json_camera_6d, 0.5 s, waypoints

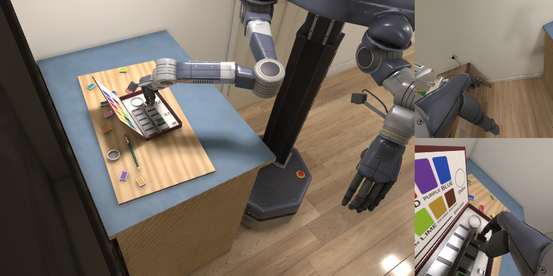R -211 -135 1168, -8 64 77, -54 -67 51, 5, tips 15 33 124, 15 61 125, 7 45 63, -10 42 56, -22 42 51. L 352 111 767, -8 64 77, 51 -63 58, 96, tips 15 12 123, 21 -106 124, 4 -106 125, -13 -107 122, -28 -104 102. Base. Camera 877, 8 -64 -76
{"right": {"position": [-0.211, -0.135, 1.168], "rotation": [-0.839, 0.372, -0.397, -0.538, -0.674, 0.507], "gripper": 0.005, "thumb": [0.015, 0.033, 0.124], "index": [0.015, 0.061, 0.125], "middle": [0.007, 0.045, 0.063], "ring": [-0.010, 0.042, 0.056], "little": [-0.022, 0.042, 0.051]}, "left": {"position": [0.352, 0.111, 0.767], "rotation": [-0.857, -0.436, 0.275, 0.510, -0.635, 0.581], "gripper": 0.096, "thumb": [0.015, 0.012, 0.123], "index": [0.021, -0.106, 0.124], "middle": [0.004, -0.106, 0.125], "ring": [-0.013, -0.107, 0.122], "little": [-0.028, -0.104, 0.102]}, "base": [0.000, 0.000, 0.000]}

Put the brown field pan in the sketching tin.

{"right": {"position": [-0.212, -0.129, 1.174], "rotation": [-0.843, 0.367, -0.393, -0.532, -0.676, 0.510], "gripper": 0.000, "thumb": [0.016, 0.049, 0.118], "index": [0.018, 0.045, 0.119], "middle": [0.007, 0.044, 0.063], "ring": [-0.010, 0.043, 0.056], "little": [-0.022, 0.042, 0.051]}, "left": {"position": [0.352, 0.111, 0.767], "rotation": [-0.857, -0.436, 0.275, 0.510, -0.635, 0.580], "gripper": 0.096, "thumb": [0.015, 0.012, 0.123], "index": [0.021, -0.106, 0.124], "middle": [0.004, -0.106, 0.125], "ring": [-0.013, -0.107, 0.122], "little": [-0.028, -0.104, 0.102]}, "base": [0.000, 0.000, 0.000]}
